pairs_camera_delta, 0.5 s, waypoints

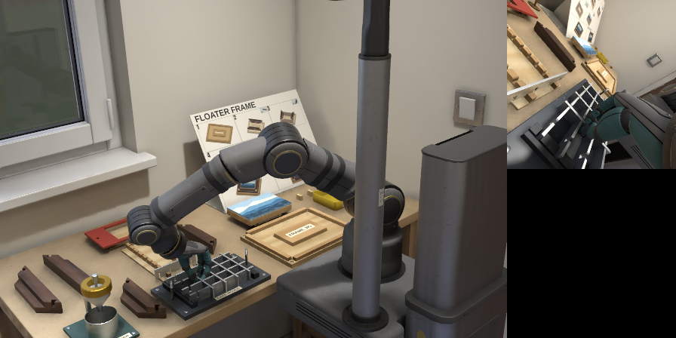R -125 242 1341, 12 91 40, 74 -35 58, 0, tips 12 34 105, 17 47 105, 4 46 105. Base. Camera 749, -4 -93 -36

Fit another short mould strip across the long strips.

position x=+0 y=+0 z=+0 grip=+13 thumb thumb_x=+0 thumb_y=-8 thumb_z=+0 index index_x=+0 index_y=+6 index_z=+0 middle middle_x=+0 middle_y=+6 middle_z=+0 | base forward=+0 left=+0 turn_left=+0.0
